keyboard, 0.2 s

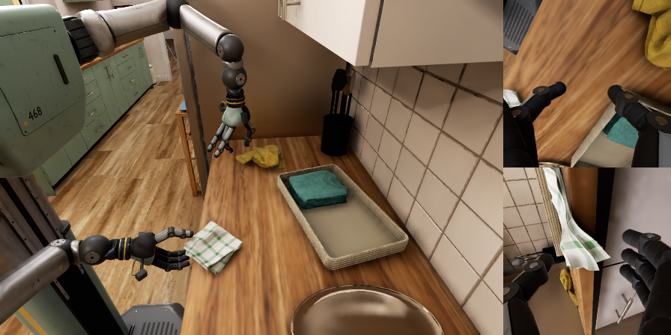R -220 620 532, 92 29 26, -28 96 -7, 79, tips 0 -49 145, 23 47 146, 0 47 147, -23 47 147. L -64 447 823, -1 100 0, 81 1 58, 48, tips 0 33 145, 23 -101 130, 0 -32 147, -23 -100 132. Base. Camera 1524, -2 55 84, 100 4 0

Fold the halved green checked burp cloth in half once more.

R> d7 w2
